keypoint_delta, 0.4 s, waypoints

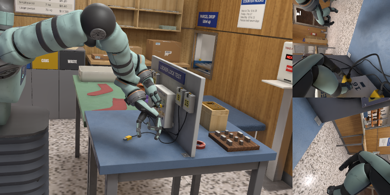R 35 364 861, -7 85 -52, 99 0 -15, 27, tips 13 12 104, 13 67 105, 5 36 62. L 76 340 1136, 50 85 17, -30 -1 95, 6, tips 14 -24 104, 14 -48 105, 6 -38 53. Base. Camera 1338, 2 27 96, 100 -8 0

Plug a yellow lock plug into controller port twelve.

R501501500496499502504499500t500500500i500500500m500500499 L504501503501500495498500506t501473488i505526486 B500500500
